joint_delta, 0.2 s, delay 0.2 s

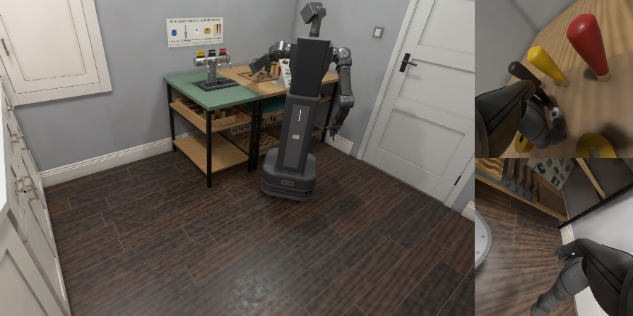R joints -40 14 0 84 -1 -11 2, 164 -301 450, -7 -18 -98, 99 13 -10, 81, tips 13 -10 103, 18 89 104, 3 90 105, -11 90 102, -24 88 86. L joints 39 42 -34 77 41 -58 17, 630 339 775, 2 0 -100, -100 0 -2, 8, tips 15 -24 90, 15 -52 92, 5 -38 53, -8 -34 48, -18 -35 43. Torso joints 652. Base. Camera -1979 40 1515, 82 17 -55, 24 -97 5

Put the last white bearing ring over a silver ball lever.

Rt500500500i500500500m500500500r500500500l500500500 L512508505520506472504492t500495498i501507497m500500500r500499499l500500501 B500500500
